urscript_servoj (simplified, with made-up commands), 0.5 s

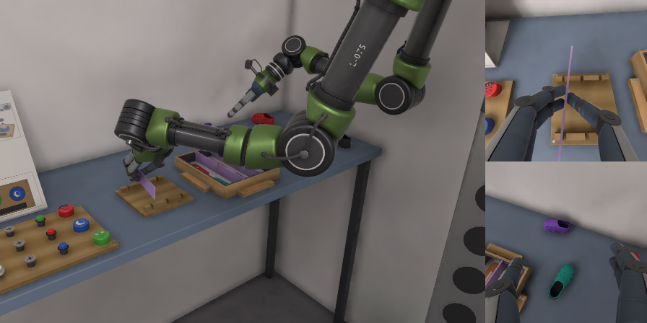R joints 13 4 101 45 -82 57, 618 -244 132, 67 -3 -74, 8 -99 11, 126, tips 0 -75 146, 12 74 147, -12 74 147. L joints 14 13 82 48 -94 39, 632 228 80, 58 -19 -79, -42 -90 -10, 0, tips 0 8 145, 12 -7 147, -12 -7 146. Torso joints 688. Base. Camera -73 990 594, 44 -79 -42, -87 -50 4
right: servoj([0.2189, 0.0635, 1.7604, 0.7837, -1.4281, 1.0021])
right: rq_move(0)
right: set_thumb([0.000, -0.075, 0.146])
right: set_index([0.012, 0.074, 0.147])
right: set_middle([-0.012, 0.074, 0.147])
left: servoj([0.2452, 0.2227, 1.4355, 0.8408, -1.6347, 0.6841])
left: rq_move(255)
left: set_thumb([0.000, 0.008, 0.145])
left: set_index([0.012, -0.007, 0.147])
left: set_middle([-0.012, -0.007, 0.146])
set_torso([0.688])
set_base([0.000, 0.000, 0.0000])

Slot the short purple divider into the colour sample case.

left: servoj([0.0354, 0.1308, 1.6461, 0.3250, -1.6942, 0.2073])
left: set_thumb([0.000, -0.007, 0.138])
left: set_index([0.012, 0.005, 0.141])
left: set_middle([-0.012, 0.004, 0.141])
set_base([0.000, 0.000, 0.0003])
